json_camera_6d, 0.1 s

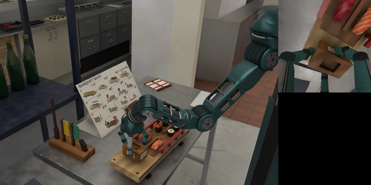R -28 231 1096, -1 89 46, 79 29 -54, 59, tips 0 -36 152, 33 19 152, -34 20 152. Base. Camera 831, 2 -89 -46
{"arm": {"position": [-0.028, 0.231, 1.096], "rotation": [0.615, -0.357, 0.703, 0.788, 0.295, -0.540], "gripper": 0.059, "thumb": [0.000, -0.036, 0.152], "index": [0.033, 0.019, 0.152], "middle": [-0.034, 0.020, 0.152]}, "base": [0.000, 0.000, 0.000]}

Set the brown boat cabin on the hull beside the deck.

{"arm": {"position": [-0.028, 0.234, 1.097], "rotation": [0.615, -0.356, 0.704, 0.789, 0.296, -0.539], "gripper": 0.045, "thumb": [0.000, -0.028, 0.150], "index": [0.016, 0.014, 0.147], "middle": [-0.017, 0.015, 0.147]}, "base": [0.000, 0.000, 0.001]}
